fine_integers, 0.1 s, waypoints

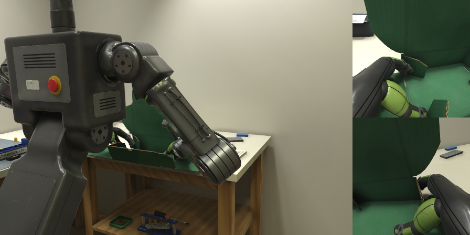R 421 -90 821, 25 78 -58, 97 -17 19, 80, tips 19 0 125, 23 95 125, 6 95 125, -10 40 66, -22 39 60. L 383 99 830, 6 -66 -75, -100 -4 -5, 79, tips 17 0 124, 24 -94 126, 7 -95 125, -10 -41 66, -21 -39 59. Base. Camera -601 -675 1184, 87 47 -18, 47 -88 -3
42100,-8997,82148,-17943,-16725,-11032,8009,1916,-36,12467,2336,9451,12527,639,9494,12500,-1034,4026,6616,-2153,3880,5991,38346,9934,83034,18358,-18061,7464,7912,1665,2,12448,2385,-9355,12567,656,-9465,12474,-952,-4055,6558,-2129,-3936,5946,0,0,0

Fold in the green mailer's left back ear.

42101,-9115,80848,-18158,-17095,-10956,6588,-892,257,12113,2473,8958,12547,643,9523,12499,-1026,4027,6633,-2127,3912,5968,38338,11603,83148,18337,-18058,7450,8037,1536,104,12438,2412,-9378,12524,661,-9532,12466,-954,-4054,6475,-2088,-3941,5862,42,4,2
